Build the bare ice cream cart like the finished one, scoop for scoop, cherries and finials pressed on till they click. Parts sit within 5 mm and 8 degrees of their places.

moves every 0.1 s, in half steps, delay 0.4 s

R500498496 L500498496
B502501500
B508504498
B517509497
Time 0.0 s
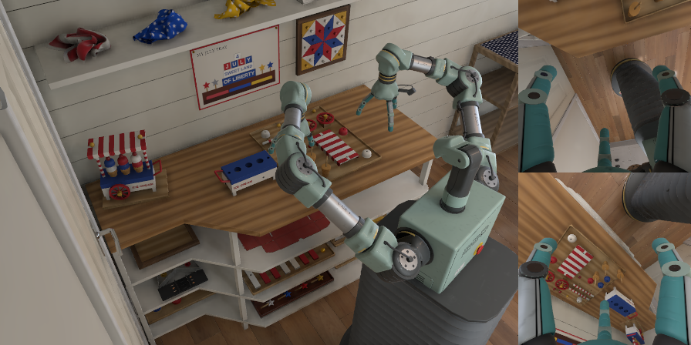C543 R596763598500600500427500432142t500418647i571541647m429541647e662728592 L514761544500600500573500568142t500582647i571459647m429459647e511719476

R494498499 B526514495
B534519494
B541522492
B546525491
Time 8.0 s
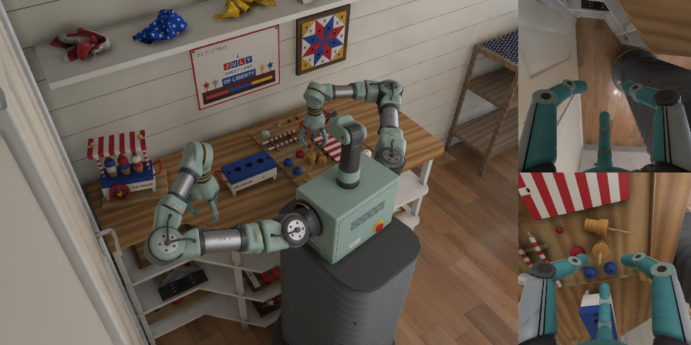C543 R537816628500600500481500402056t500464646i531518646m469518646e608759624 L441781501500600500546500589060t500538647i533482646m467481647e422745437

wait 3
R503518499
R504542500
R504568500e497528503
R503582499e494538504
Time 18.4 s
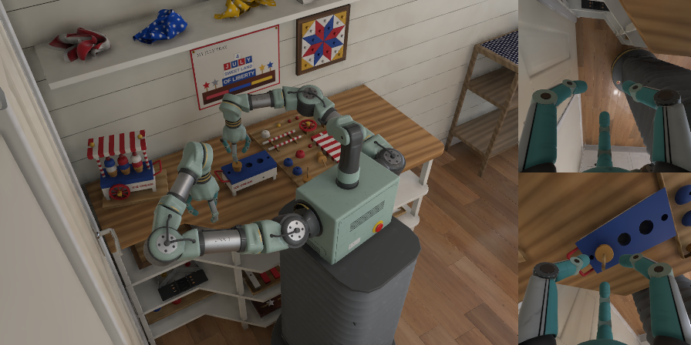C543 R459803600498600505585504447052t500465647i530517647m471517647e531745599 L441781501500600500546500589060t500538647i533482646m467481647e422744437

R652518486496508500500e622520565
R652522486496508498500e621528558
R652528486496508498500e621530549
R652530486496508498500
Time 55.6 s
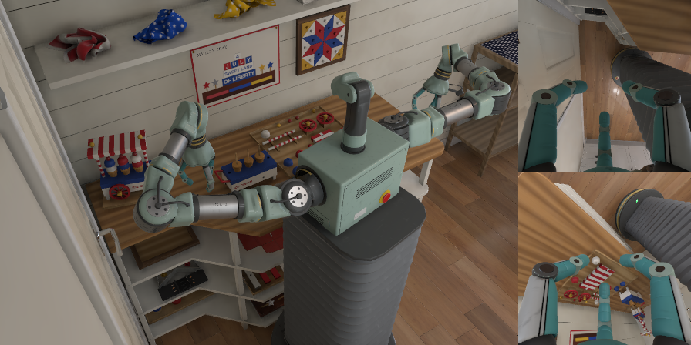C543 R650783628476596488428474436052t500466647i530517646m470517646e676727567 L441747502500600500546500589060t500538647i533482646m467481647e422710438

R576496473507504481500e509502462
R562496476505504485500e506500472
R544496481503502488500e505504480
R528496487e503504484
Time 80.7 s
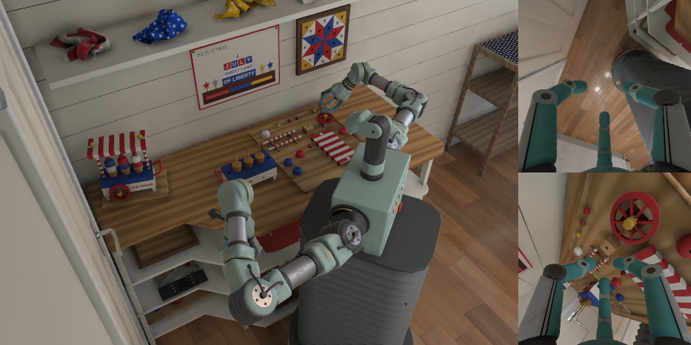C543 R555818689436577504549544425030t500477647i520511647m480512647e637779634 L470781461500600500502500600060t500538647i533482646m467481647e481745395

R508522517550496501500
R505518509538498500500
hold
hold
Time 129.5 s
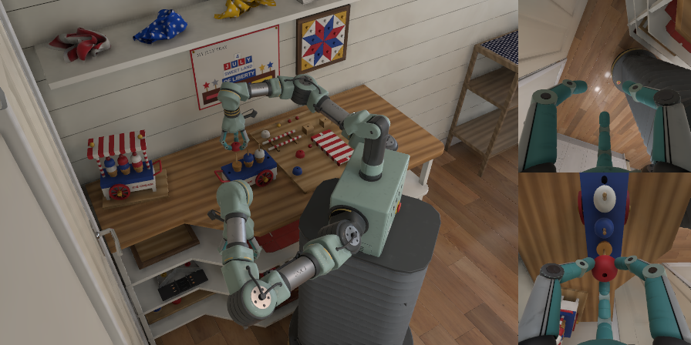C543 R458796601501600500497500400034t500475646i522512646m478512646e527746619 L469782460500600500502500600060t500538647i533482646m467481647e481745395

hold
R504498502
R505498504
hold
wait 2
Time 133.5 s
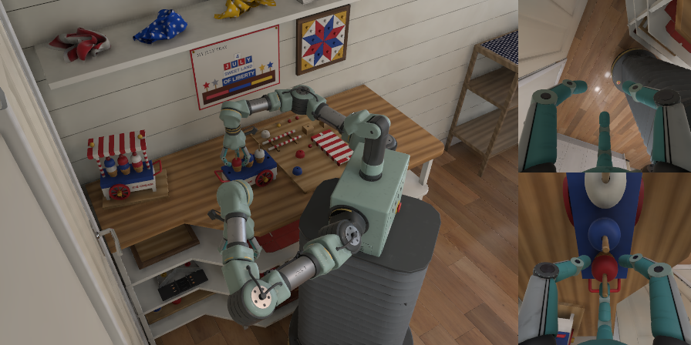C543 R458816601501600499497499400048t500468646i528516646m472516646e526759622 L469781461500600500502500600060t500538647i533482646m467481647e481745395

R542406524500494500500
R574428545500492500500
R602450565500490500500
R622474578499490502500
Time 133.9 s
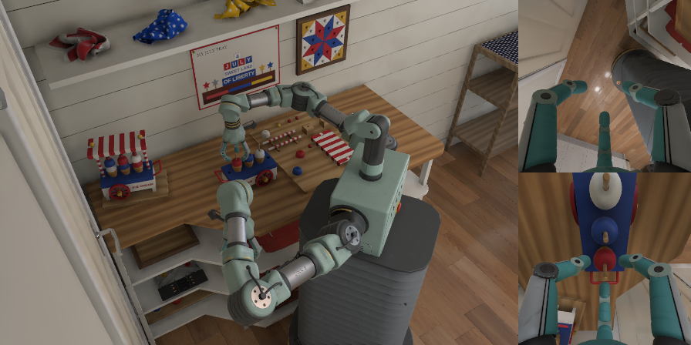C543 R458807601501600499497499400050t500467646i528516646m471517646e526754621 L469781461500600500502500600060t500538647i533482646m467481647e481745395

R633494584500490500500
R635510584500488500500
R634524582500488500500
R632536581500488500500
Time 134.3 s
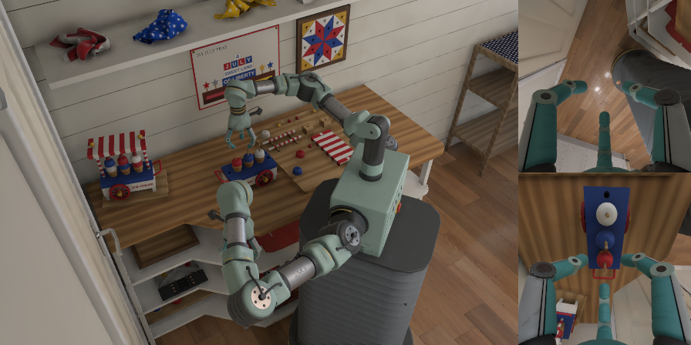C543 R466795606501600499500499400055t500464646i531518646m469517646e534746626 L469782460500600500502500600060t500538647i533482646m467481647e481745395

R629548579500490500500
R625560578500490500500
R621570576500488500500
R614582572500488500500
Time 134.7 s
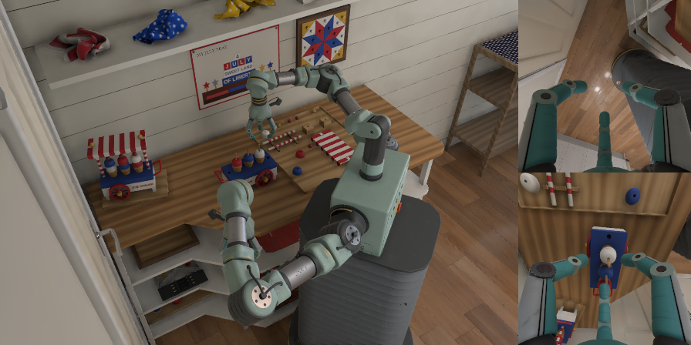C543 R486795619500600500506500400055t500464646i531518646m469517646e554747638 L469781461500600500502500600060t500538647i533482646m467481647e481745395

R606594566501488498500
R595608557501488498500
R579616548503488499500
R561618535502490501500
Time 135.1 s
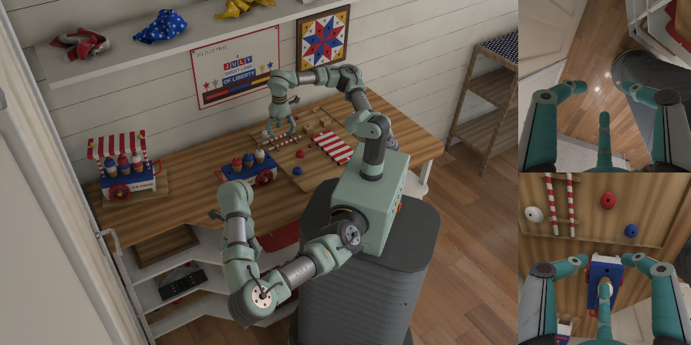C543 R505804631499600499512500401055t500464646i531518646m469517646e574753645 L469781461500600500502500600060t500538647i533482646m467481647e481745395

R542608524500492500500
R525588514500494500500
R513564506500496500500
R505538503
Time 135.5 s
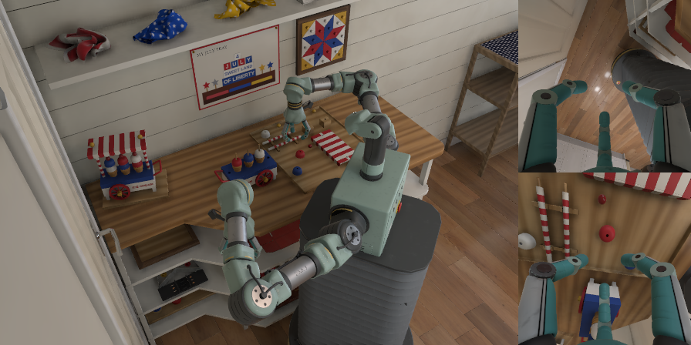C543 R520819641500600500518500402055t500464646i531518646m469517646e590762648 L469781461500600500502500600060t500538647i533482646m467481647e481745395

R504518500
hold
hold
hold
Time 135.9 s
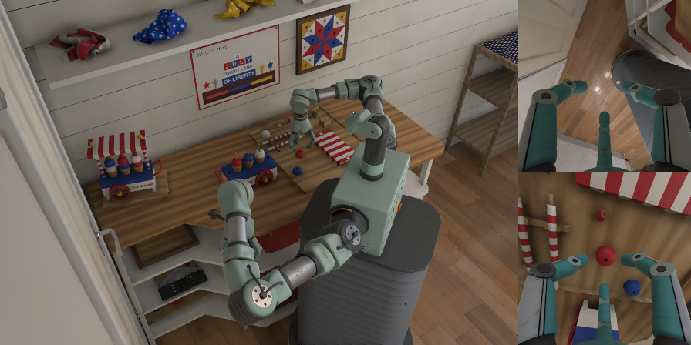C543 R525835644500600500522500402055t500464646i531518646m469517646e595768648 L469781461500600500502500600060t500538647i533482646m467481647e481745395

R501498498
hold
hold
R499498497
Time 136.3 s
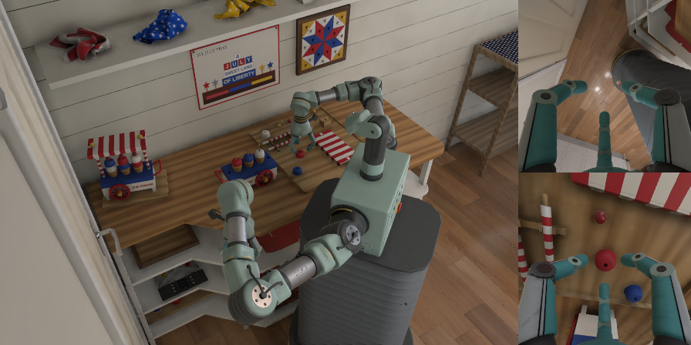C543 R526837644500600500522500403055t500464646i531518646m469517646e596769648 L469781461500600500502500600060t500538647i533482646m467481647e481745395

hold
hold
R499496497
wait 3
R503508497
R504520495500498500500
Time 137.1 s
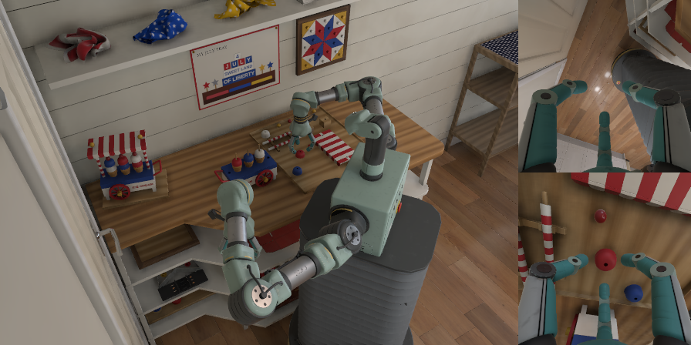C543 R525837644500600500522500403055t500464646i531518646m469517646e595769648 L469781461500600500502500600060t500538647i533482646m467481647e481745395

R504532495
R502538496
R502534496
R501526498
hold
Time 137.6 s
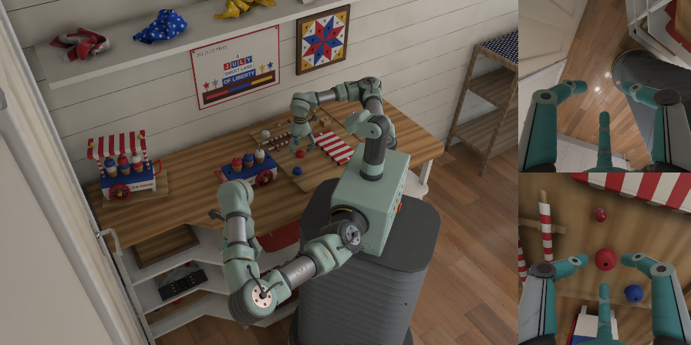C543 R525838644500600500523500403055t500464646i531518646m469517646e595769648 L469781461500600500502500600060t500538647i533482646m467481647e481745395

R503506499
hold
Rt500503500i497498500m503499500
Rt500511500i490494500m510495500
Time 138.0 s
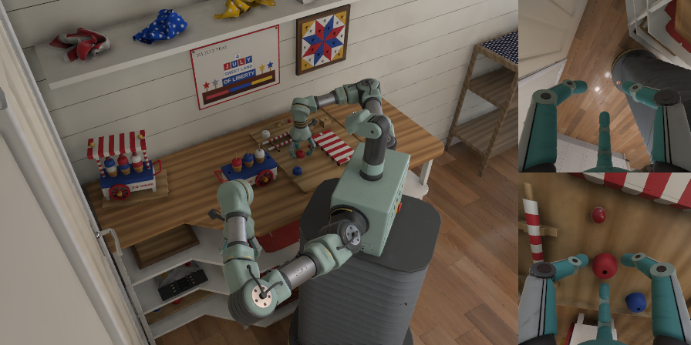C543 R525844643500600500523500403055t500464646i531518646m469517646e595771648 L469781461500600500502500600060t500538647i533482646m467481647e481745395

Ri490494500
Rt500500501i498499500m501499500
Rt500504499i493496498m506496498
Rt500509496i488493494m512493495
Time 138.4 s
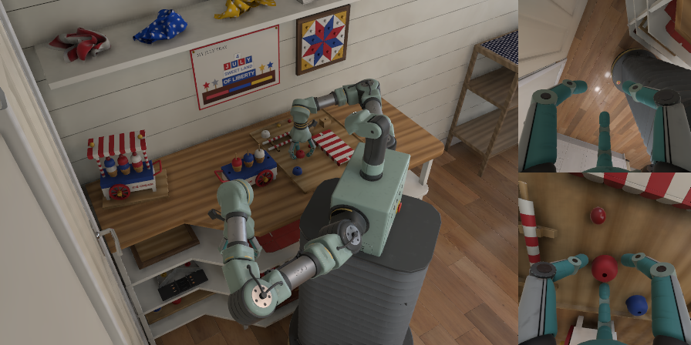C543 R525845643500600500523500403054t500465646i531518646m469517646e594772648 L469781461500600500502500600060t500538647i533482646m467481647e481745395

Rt500514495i483490492m517490493
hold
Rt500508497i490494496m510495496
hold
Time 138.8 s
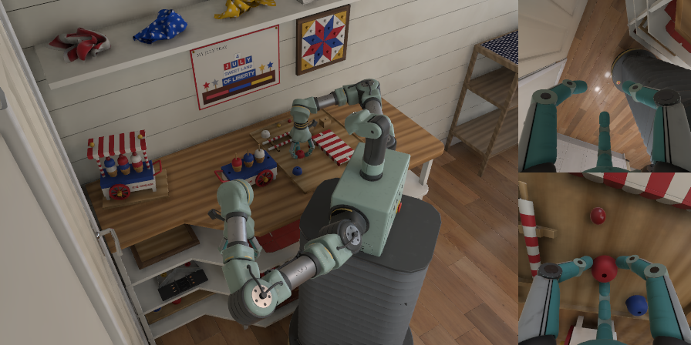C543 R525845643500600500523500403039t500471647i523513646m476514646e595772648 L469781461500600500502500600060t500538647i533482646m467481647e481745395

hold
R501476498
R499450497e497478501 Le499498502
R491416491502496501500
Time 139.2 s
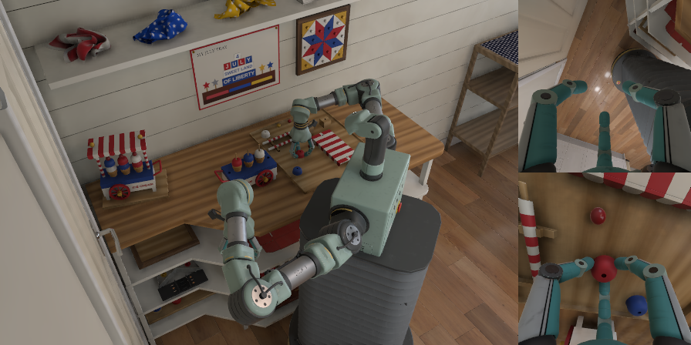C543 R525845643500600500523500403035t500474646i522512646m478512646e595772648 L469781461500600500502500600060t500538647i533482646m467481647e481745395

R481394484500492500500
R462380472500490500500
R443378461500488500500
R429384449500488500500
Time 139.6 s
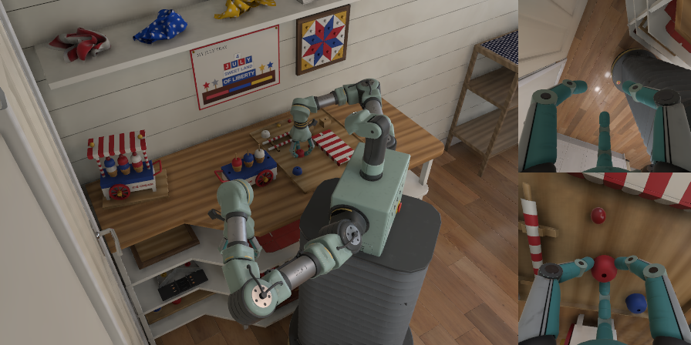C543 R525843643500600500523500403035t500473646i522512646m478513646e595771648 L469781461500600500502500600060t500538647i533482646m467481647e481745395

R419392443500488500500
R410400437500488500500
R405406434500488500500
R400414430500488500500
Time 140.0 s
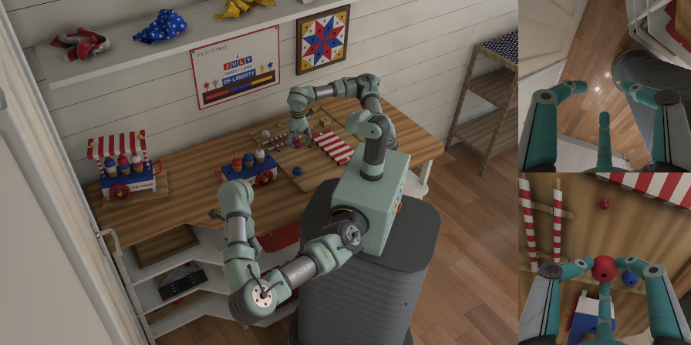C543 R521826640500600500527500404035t500473646i522512646m478513646e591764648 L469781461500600500502500600060t500538647i533482646m467481647e481745395

R397420428500488500500
R393428426500488500500
R391436426500488500500
R389444425500488500500
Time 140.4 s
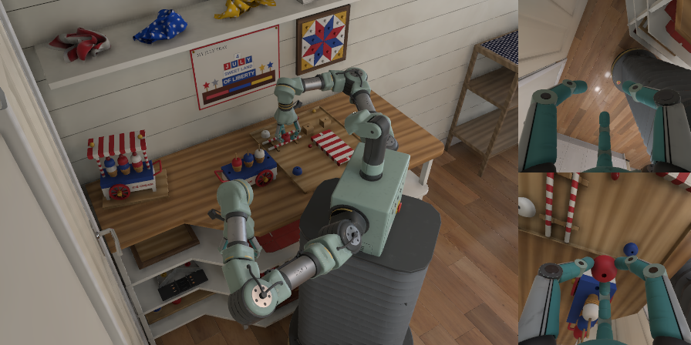C543 R507811632500600500534500406035t500474646i522512646m478513646e576756646 L469781461500600500502500600060t500538647i533482646m467481647e481745395

R389454425502488501500
R399472432502488501500
R413490440
R439508456499492502500
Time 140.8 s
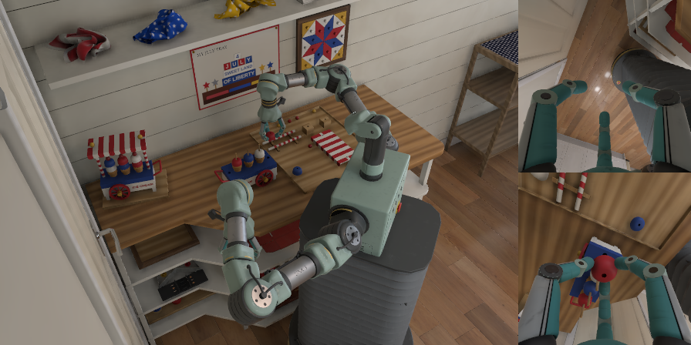C543 R491800621500600500539500408035t500474646i522512646m478513646e558749640 L469781461500600500502500600060t500538647i533482646m467481647e481745395

R464518472
R484516488t500508498m509493496
R495510496
hold
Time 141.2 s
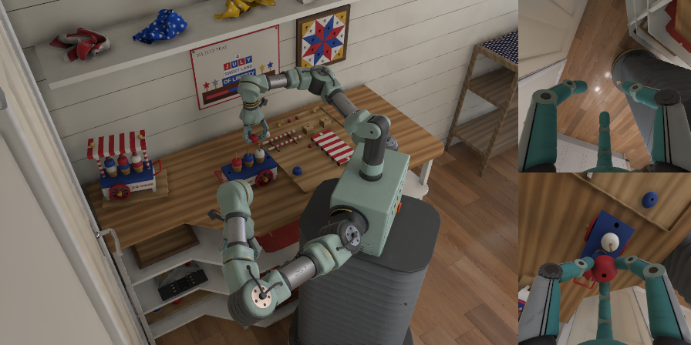C543 R475795610501600501545500411035t500474646i522512646m478513646e542744630 L469781461500600500502500600060t500538647i533482646m467481647e481745395

hold
hold
hold
hold
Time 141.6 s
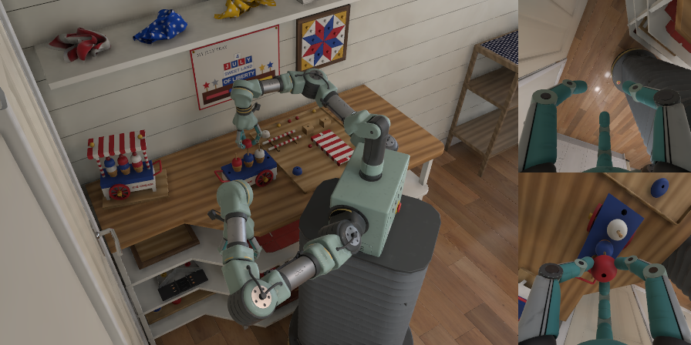C543 R469797607500600500547500412035t500473646i522512646m478512646e537746628 L469781461500600500502500600060t500538647i533482646m467481647e481745395

R505498503
hold
R505498503t500509497i490495496m510495496
hold
R504498502
hold
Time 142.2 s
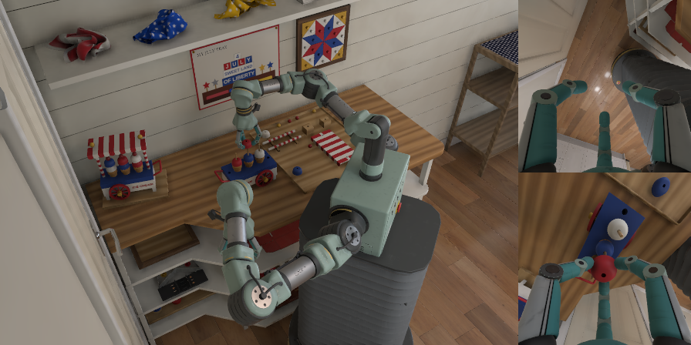C543 R469797607500600500547500412035t500473646i522512646m478512646e537746628 L469781461500600500502500600060t500538647i533482646m467481647e481745395

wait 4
R504506500502500501500
R504514500
R504522500
R504524500
R504530500
R504536500
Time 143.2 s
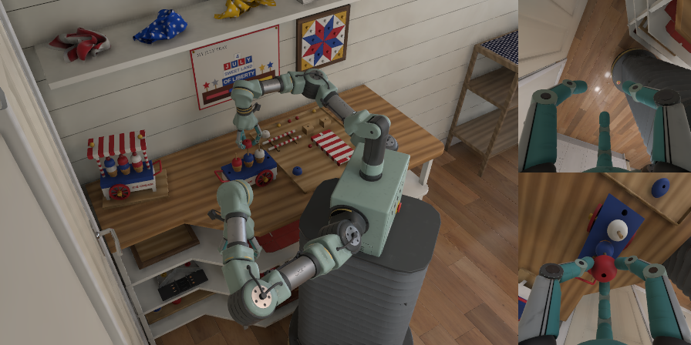C543 R470798607500600500547500412035t500473646i522512646m478512646e537746628 L469781461500600500502500600060t500538647i533482646m467481647e481745395

R502542501
R502542501
R502534501
R504524500t500506497i493495497m508496497
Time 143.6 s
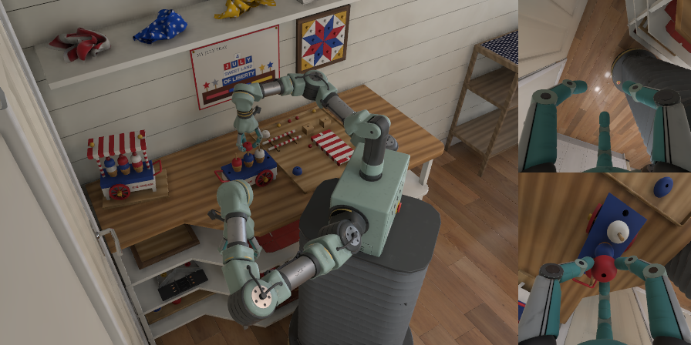C543 R470801607500600501547501412035t500473646i522512646m478512646e537748629 L469781461500600500502500600060t500538647i533482646m467481647e481745395

Rt500502499i498498499m503499499
Rt500499500i501500500m499500500
Rt500498500i501501500m498501500
Rt500497500i502502500m497501500
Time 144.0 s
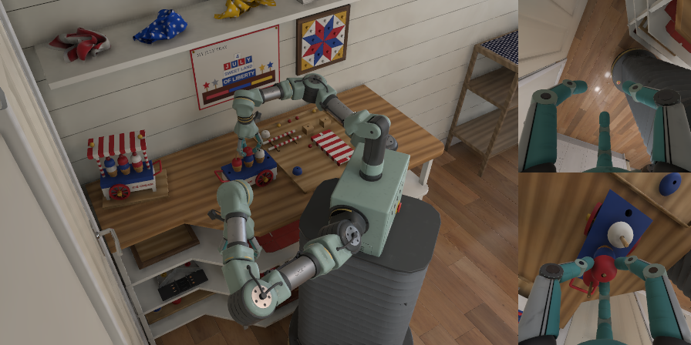C543 R470808607500600501547501412035t500473646i522512646m478512646e537752630 L469781461500600500502500600060t500538647i533482646m467481647e481745395

Rt500496500i503502500m497502500
Rt500497500
R502498501i503502500m498502500
Rm498501500
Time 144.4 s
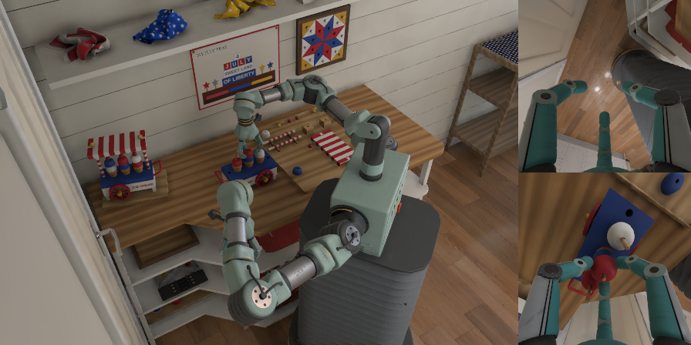C543 R470810607499600501547501412038t500472646i523513646m477513646e537753630 L469781461500600500502500600060t500538647i533482646m467481647e481745395

hold
hold
R502476501i501501500
R504454502
R505438509m499501500
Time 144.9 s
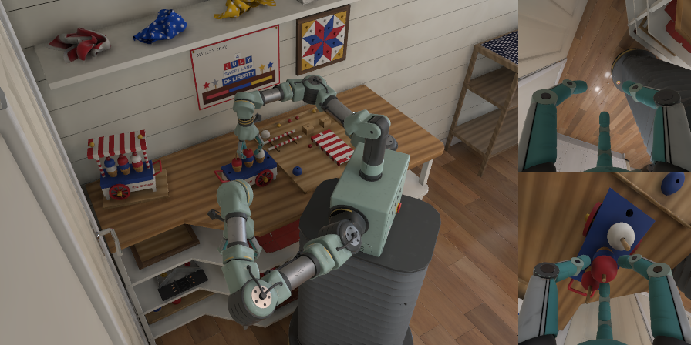C543 R470810607500600501547501412047t500468646i527515646m473515646e537754630 L469781461500600500502500600060t500538647i533482646m467481647e481745395

R509438519502502501500t500497500i503502500m497502500
R515450553502504501500
R524464591504508502500
R531480624504510502500
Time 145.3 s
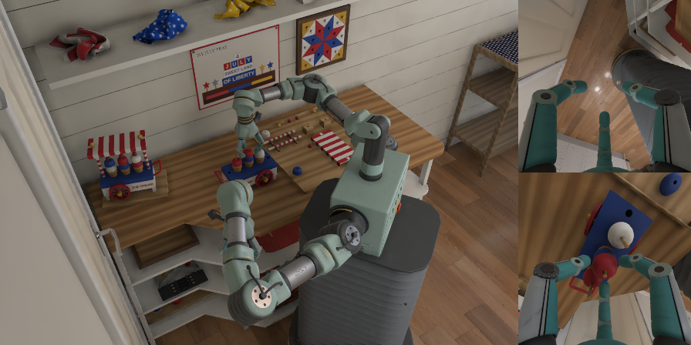C543 R470806607499600501547501412048t500468646i528516646m472516646e537752630 L469781461500600500502500600060t500538647i533482646m467481647e481745395

R536492642503512503500
R537504649503512503500
R536514651505512504500
R537524649505512503500
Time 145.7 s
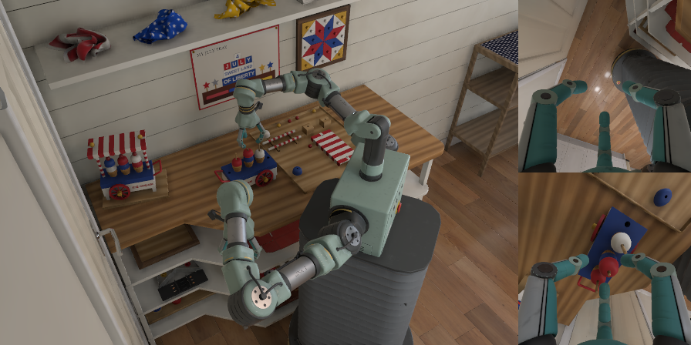C543 R472799615499600502545502411054t500465646i531518646m470517646e540747630 L469781460500600500502500600060t500538647i533482646m467481647e481745395

R536532647505512503500
R537544645505512503500
R535554639505512503500
R535568635505512503500
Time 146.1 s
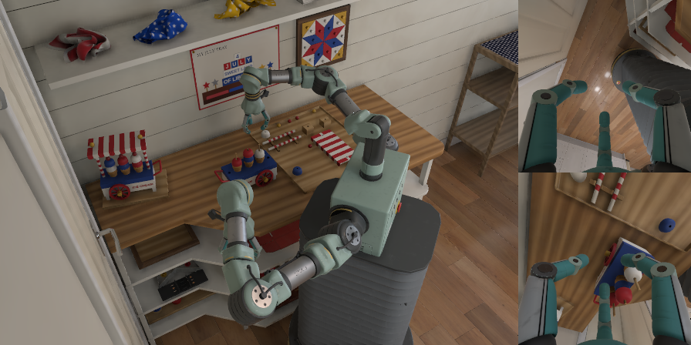C543 R477800638497600504539504408055t500465646i531518646m469517646e548747635 L469781461500600500502500600060t500538647i533482646m467481647e481745395

R533582625505512504500
R529598610505512504500
R523610592506512505500
R519612568505512503500
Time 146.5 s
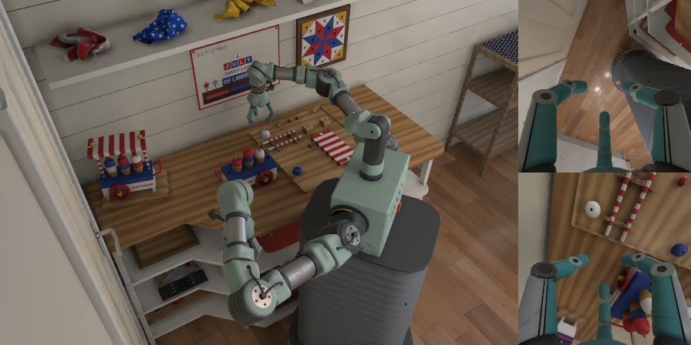C543 R482807660497600506533507406055t500465646i531518646m469517646e552752638 L469781461500600500502500600060t500538647i533482646m467481647e481745395

R514606546505510503500
R509586524
R506564511503504503500
R504536502
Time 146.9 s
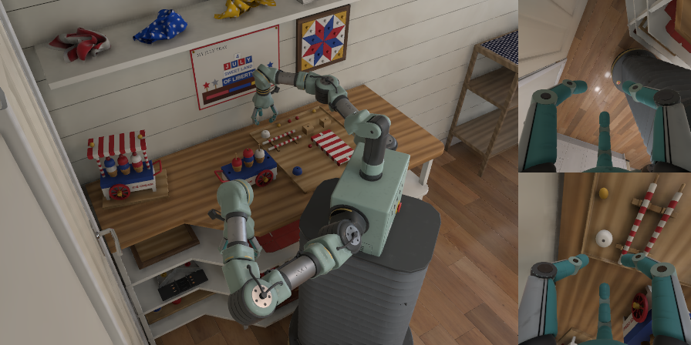C543 R485822677495600508527509404055t500465646i531518646m469517646e551760639 L469781461500600500502500600060t500538647i533482646m467481647e481745395

R503516499501502503500
hold
hold
hold
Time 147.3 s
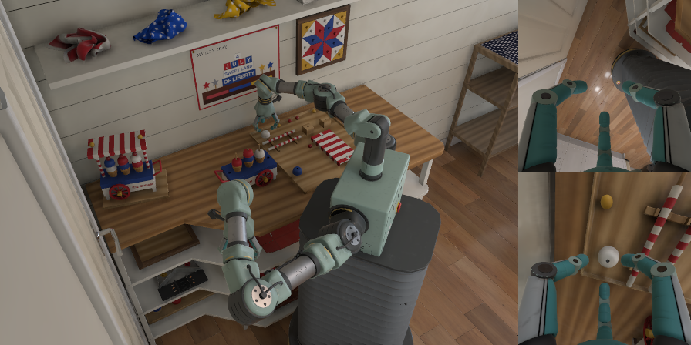C543 R486835682495599510523511403055t500465646i531518646m469517646e550769639 L469781461500600500502500600060t500538647i533482646m467481647e481745395

hold
R503498497
R503502497
R506508496
R508512497501500498500
R508516497
R505522498
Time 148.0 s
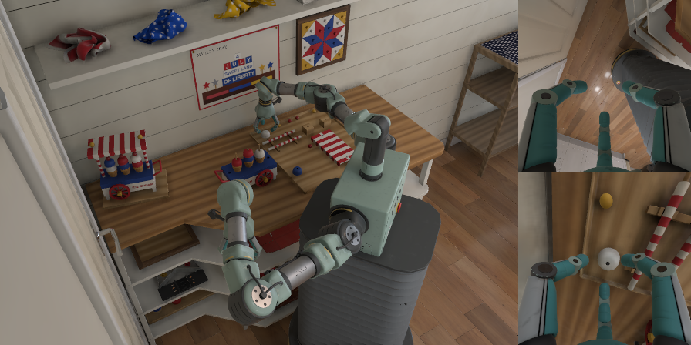C543 R486837682494599510522512403055t500465646i531518646m469517646e551771640 L469781461500600500502500600060t500538647i533482646m467481647e481745395

R503530497
R502532496
R503528497
R503518499
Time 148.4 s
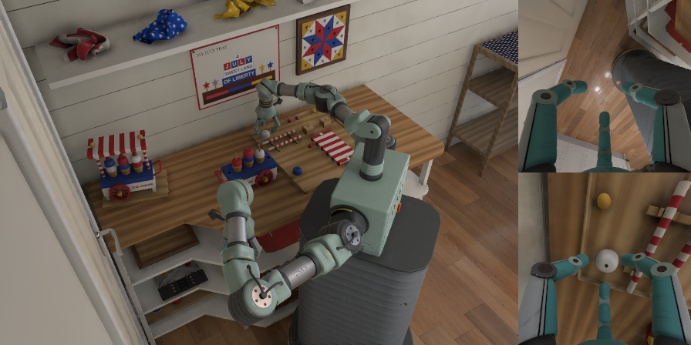C543 R487839682495599511522512403055t500465646i531518646m469517646e551772640 L469781461500600500502500600060t500538647i533482646m467481647e481745395

R503508499
hold
hold
Rt500508500i494496500m506497500
